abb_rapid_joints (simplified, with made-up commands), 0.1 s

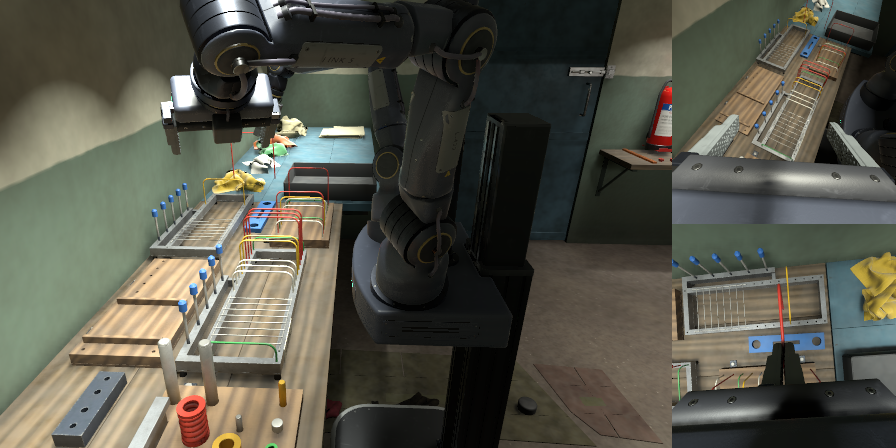R joints 35 14 8 77 -7 59 -30, 497 -485 1150, 40 2 -92, 0 -100 -2, 3. L joints 26 -1 -10 76 33 104 -99, 364 348 1308, 28 -71 -64, -93 -37 0, 110. Torso joints 569. Base. Camera 180 951 1445, 4 -92 -39, -100 -4 0
T_ROB_R: MoveAbsJ [35.2,14.3,8.4,77.2,-7.5,59.2,-29.6], v10, fine, tool0;
T_ROB_R: g_MoveTo 2.5;
T_ROB_L: MoveAbsJ [25.9,-1.1,-9.9,76.4,33.0,104.3,-98.8], v10, fine, tool0;
T_ROB_L: g_MoveTo 110.0;
Set_torso [568.7];
Set_base [0.0,0.0,0.0];

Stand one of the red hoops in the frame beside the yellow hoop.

T_ROB_R: MoveAbsJ [33.7,23.0,10.9,63.3,-11.6,64.3,-26.8], v600, fine, tool0;
T_ROB_R: g_MoveTo 0.0;
T_ROB_L: MoveAbsJ [25.8,-1.0,-9.8,76.4,32.9,104.3,-98.7], v10, fine, tool0;
Set_base [0.1,0.0,0.0];
